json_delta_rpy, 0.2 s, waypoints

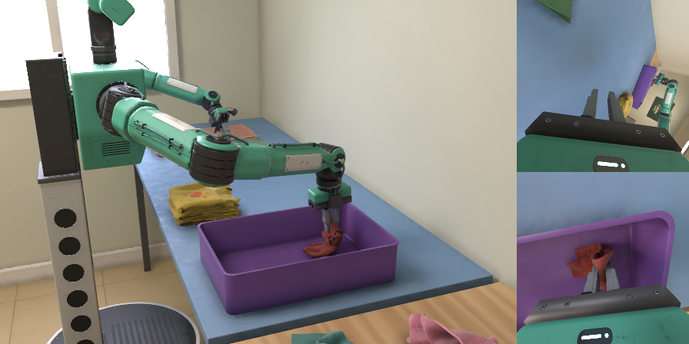R 583 -497 72, 8 0 -100, 100 0 8, 12. L 537 360 106, 12 -79 -60, 9 -59 80, 20. Base. Camera -58 -1732 740, 31 89 -34, 94 -33 -2

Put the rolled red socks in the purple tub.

{"right": {"position": {"x": 0.6, "y": -0.1, "z": -2.8}, "rotation": {"roll": 0.3, "pitch": -2.2, "yaw": 0.0}, "grip": 0.06}, "left": {"position": {"x": -0.1, "y": 0.0, "z": 0.1}}, "base": {"forward": 0.0, "left": -0.1, "turn_left": 0.0}}
